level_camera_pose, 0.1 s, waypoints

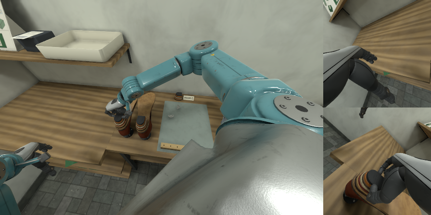R -218 455 324, -2 100 0, -99 -2 14, 20, tips 17 22 107, 17 70 108, 6 45 63. L -426 441 117, 0 100 0, 67 0 -74, 96, tips 15 12 123, 21 -106 124, 4 -106 125. Base. Head -42 49. Camera 627, 0 76 65, 100 0 0
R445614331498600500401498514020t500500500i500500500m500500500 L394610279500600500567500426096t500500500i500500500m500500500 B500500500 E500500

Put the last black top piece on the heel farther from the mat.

R445614331498600500401498514024t500497500i500503500 E501500
